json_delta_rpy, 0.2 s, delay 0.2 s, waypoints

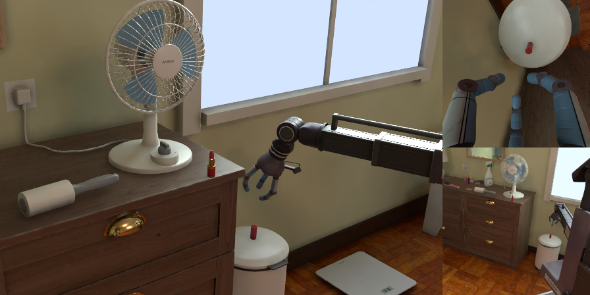R 804 -311 568, 38 -16 -91, 23 97 -7, 45, tips 0 -30 146, 26 15 147, -26 15 147. Camera 727 1349 1361, 11 -92 -37, -99 -13 3

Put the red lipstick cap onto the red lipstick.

{"arm": {"position": {"x": 0.0, "y": 0.0, "z": -27.8}, "rotation": {"roll": -0.4, "pitch": -0.9, "yaw": 0.0}, "thumb": {"thumb_x": 0.0, "thumb_y": -1.0, "thumb_z": 0.4}, "index": {"index_x": 0.1, "index_y": 0.3, "index_z": 0.3}, "middle": {"middle_x": -0.4, "middle_y": 0.0, "middle_z": 0.1}}}
